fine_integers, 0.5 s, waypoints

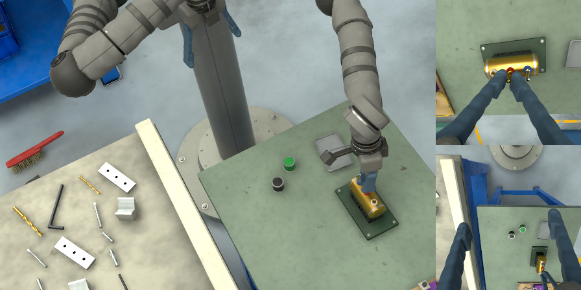R 327 -94 353, 0 0 -100, -12 99 0, 124. L 739 69 129, 11 -3 -99, -93 35 -11, 6. Camera 1352 -406 1575, -53 13 -84, 47 87 -16
32687,-9409,35310,1892,-31344,-33,12400,73940,6885,12943,-17389,25239,-1266,621

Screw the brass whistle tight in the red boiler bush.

32677,-9401,35313,1895,-31345,-33,12400,73916,6870,12952,-14673,26857,-1148,0
